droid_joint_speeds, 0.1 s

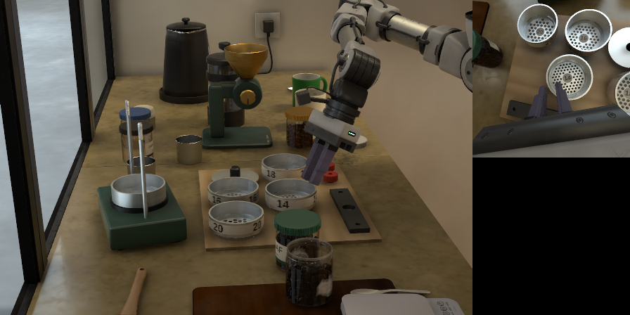R joints 46 101 -89 141 72 -70 -113, 601 188 80, 38 26 -89, 56 -83 0, 18. Torso joints 674. Base. Camera 575 1525 620, 12 -93 -35, -99 -12 -2

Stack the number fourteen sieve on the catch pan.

[0.09, -0.02, -0.08, -0.04, -0.13, -0.08, 0.25, 0.47, 0.000, 0.000, 0.000, 0.00]
